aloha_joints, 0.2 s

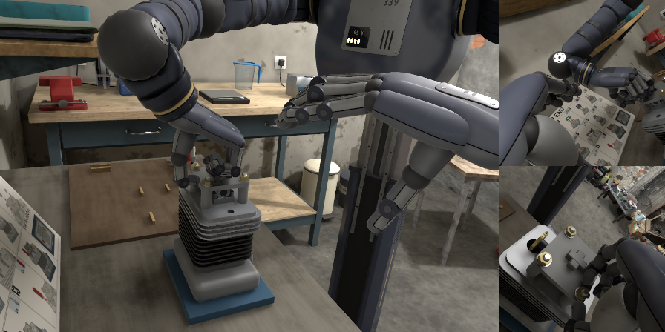R joints 82 1 -92 39 116 -105 -125, 545 -23 1054, 0 0 -100, -97 25 0, 11, tips 18 28 106, 18 66 108, 6 44 74, -10 40 66, -21 39 59. L joints 52 36 -27 64 120 -87 -74, 594 196 1166, 3 -65 -76, -4 76 -65, 96, tips 15 12 123, 21 -106 124, 4 -107 125, -13 -107 121, -28 -103 103. Torso joints 838. Base. Camera 895 335 1286, -72 -58 -36, -65 76 7
[0.899, 0.622, -0.467, 1.113, 2.099, -1.513, -1.292, 1.00, 0.015, 0.012, 0.123, 0.021, -0.106, 0.124, 0.004, -0.107, 0.125, -0.013, -0.107, 0.121, -0.028, -0.103, 0.103, 1.427, 0.018, -1.598, 0.683, 2.026, -1.829, -2.180, 0.12, 0.018, 0.028, 0.106, 0.018, 0.066, 0.108, 0.006, 0.044, 0.074, -0.010, 0.040, 0.066, -0.021, 0.039, 0.059, 0.838, 0.000, 0.000, 0.000]

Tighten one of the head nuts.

[0.899, 0.622, -0.467, 1.113, 2.099, -1.513, -1.292, 1.00, 0.016, 0.012, 0.123, 0.021, -0.106, 0.124, 0.004, -0.106, 0.125, -0.013, -0.107, 0.122, -0.028, -0.105, 0.103, 1.428, 0.010, -1.600, 0.677, 2.020, -1.840, -2.200, 0.06, 0.017, 0.032, 0.107, 0.018, 0.061, 0.108, 0.006, 0.044, 0.074, -0.010, 0.040, 0.066, -0.021, 0.039, 0.059, 0.838, 0.000, 0.000, 0.000]
